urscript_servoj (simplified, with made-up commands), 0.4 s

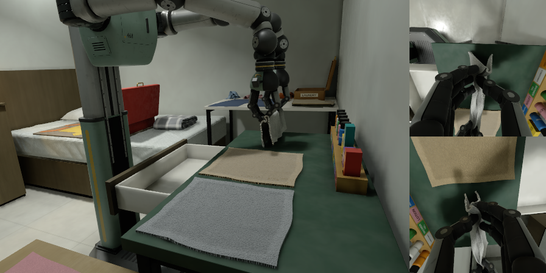R joints 93 0 -117 47 -71 20 -38, 664 -64 959, 0 0 -100, -100 4 0, 4, tips 0 -8 142, 23 8 144, 0 14 146, -23 9 145. L joints 94 4 -122 47 -68 25 -45, 673 108 959, -2 -1 -100, 100 -5 -1, 4, tips 0 7 142, 23 -7 144, 0 -15 147, -23 -9 145. Torso joints 824. Base. Camera 839 -923 1121, -41 88 -25, 91 41 -5
right: servoj([1.6194, 0.0043, -2.0489, 0.8193, -1.2358, 0.3529, -0.6701])
right: rq_move(248)
right: set_thumb([0.000, -0.008, 0.142])
right: set_index([0.023, 0.008, 0.144])
right: set_middle([0.000, 0.014, 0.146])
right: set_ring([-0.023, 0.009, 0.145])
left: servoj([1.6451, 0.0621, -2.1319, 0.8281, -1.1939, 0.4349, -0.7907])
left: rq_move(247)
left: set_thumb([0.000, 0.007, 0.142])
left: set_index([0.023, -0.007, 0.144])
left: set_middle([0.000, -0.015, 0.147])
left: set_ring([-0.023, -0.009, 0.145])
set_torso([0.824])
set_base([0.000, 0.000, 0.0000])

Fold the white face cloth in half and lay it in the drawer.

right: servoj([1.6695, 0.0181, -2.0277, 0.8527, -1.2790, 0.3683, -0.6684])
right: rq_move(255)
right: set_thumb([0.000, 0.001, 0.138])
right: set_index([0.023, 0.006, 0.144])
right: set_middle([0.000, 0.005, 0.143])
right: set_ring([-0.023, 0.005, 0.144])
left: servoj([1.6973, 0.0739, -2.1150, 0.8596, -1.2370, 0.4525, -0.7916])
left: rq_move(255)
left: set_thumb([0.000, -0.001, 0.138])
left: set_index([0.023, -0.006, 0.143])
left: set_middle([0.000, -0.005, 0.143])
left: set_ring([-0.023, -0.003, 0.143])
set_base([0.000, 0.000, 0.0002])
